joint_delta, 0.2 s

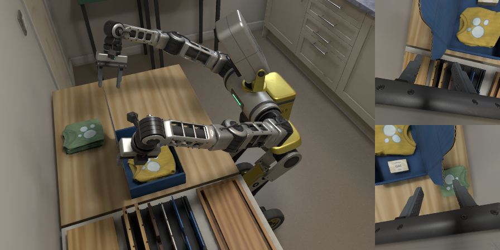R joints 121 15 -88 33 -69 95 -69, 606 -141 280, 32 34 -88, 94 -1 34, 59. L joints 122 19 -92 17 -68 101 -89, 608 260 280, 32 -35 -88, -94 1 -35, 60. Torso joints 231. Base. Camera 628 894 1052, -22 -66 -71, -94 33 -2

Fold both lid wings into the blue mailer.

R485505499521497481509500 L487529503570502472535500 B500500500
